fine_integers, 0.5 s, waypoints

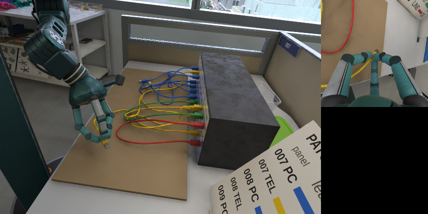R 84 -308 80, 1 -65 -76, -86 -39 32, 7, tips 0 -15 151, 4 2 150, -13 8 152. Base. Camera -40 -687 442, 52 64 -57, 81 -59 7
8414,-30760,8003,21590,-12378,4677,656,0,-1510,15147,378,218,14959,-1323,764,15174,0,0,0

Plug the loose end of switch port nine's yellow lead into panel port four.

17561,-24696,13445,22835,-8669,6543,0,-100,-560,14698,173,65,14872,-309,-294,14467,6,-1,-1
